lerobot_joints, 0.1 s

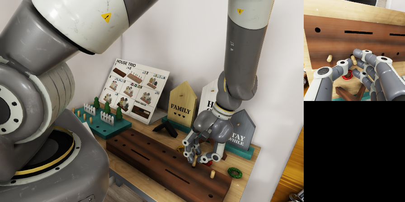R joints 35 39 30 115 -22 43 -115, 515 -16 90, -8 22 -97, -24 94 24, 6, tips 0 -15 175, 30 5 176, 0 14 179, -30 5 176. Torso joints 801. Base. Camera 41 -315 492, 60 71 -38, 78 -62 8
{"j1.pos": 34.9, "j2.pos": 39.3, "j3.pos": 30.5, "j4.pos": 115.3, "j5.pos": -22.4, "j6.pos": 43.0, "j7.pos": -115.2, "grip.pos": 4, "thumb_x.pos": 0.0, "thumb_y.pos": -15.5, "thumb_z.pos": 175.5, "index_x.pos": 30.3, "index_y.pos": 5.3, "index_z.pos": 176.2, "middle_x.pos": 0.0, "middle_y.pos": 14.0, "middle_z.pos": 178.8, "ring_x.pos": -30.3, "ring_y.pos": 5.3, "ring_z.pos": 176.2, "t1.pos": 800.9, "forward.pos": 0.0, "left.pos": 0.0, "turn_left.pos": 0.0}

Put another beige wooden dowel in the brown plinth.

{"j1.pos": 34.5, "j2.pos": 40.0, "j3.pos": 30.1, "j4.pos": 115.2, "j5.pos": -22.6, "j6.pos": 42.3, "j7.pos": -114.8, "grip.pos": 0, "thumb_x.pos": 0.0, "thumb_y.pos": -8.9, "thumb_z.pos": 173.1, "index_x.pos": 30.3, "index_y.pos": 5.2, "index_z.pos": 176.2, "middle_x.pos": 0.0, "middle_y.pos": 2.4, "middle_z.pos": 174.1, "ring_x.pos": -30.3, "ring_y.pos": 5.2, "ring_z.pos": 176.2, "t1.pos": 800.9, "forward.pos": -0.1, "left.pos": 0.0, "turn_left.pos": 0.0}
